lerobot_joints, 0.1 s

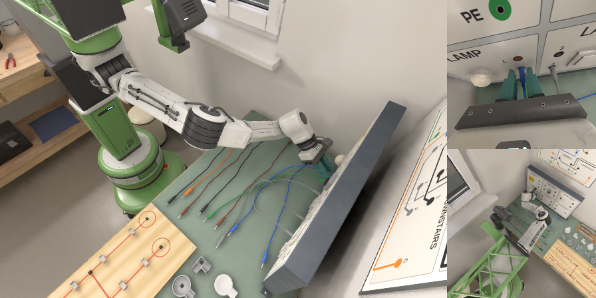R joints 1 91 -124 81 38 -61 -69, 1005 312 979, 77 -1 -64, -1 -100 0, 23. Torso joints 470. Base. Camera 994 -226 1691, -39 43 -81, 76 65 -2
{"j1.pos": 0.7, "j2.pos": 90.7, "j3.pos": -124.1, "j4.pos": 81.2, "j5.pos": 37.6, "j6.pos": -61.4, "j7.pos": -68.6, "grip.pos": 24, "t1.pos": 470.1, "forward.pos": 0.0, "left.pos": 0.0, "turn_left.pos": 0.0}

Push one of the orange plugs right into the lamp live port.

{"j1.pos": 2.1, "j2.pos": 93.5, "j3.pos": -123.9, "j4.pos": 88.7, "j5.pos": 37.7, "j6.pos": -65.4, "j7.pos": -65.6, "grip.pos": 24, "t1.pos": 471.1, "forward.pos": 0.0, "left.pos": 0.0, "turn_left.pos": 0.0}
